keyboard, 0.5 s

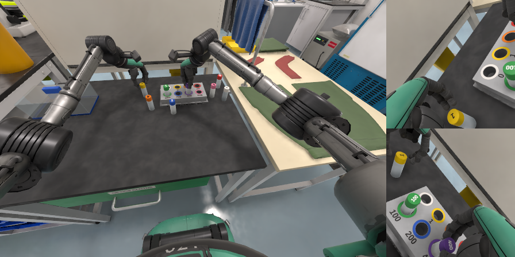R -15 341 532, 4 100 -2, -47 3 88, 17, tips 15 31 124, 24 63 125, 7 64 125, -10 43 56, -22 42 51. L -237 354 549, 0 100 0, -29 0 -96, 38, tips 15 -20 124, 24 -73 125, 7 -73 125, -10 -40 66, -21 -39 59. Base. Head -8 42. Camera 1249, 2 78 62, 100 -2 0

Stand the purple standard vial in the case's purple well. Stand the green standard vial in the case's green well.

R> f2 w1 x15
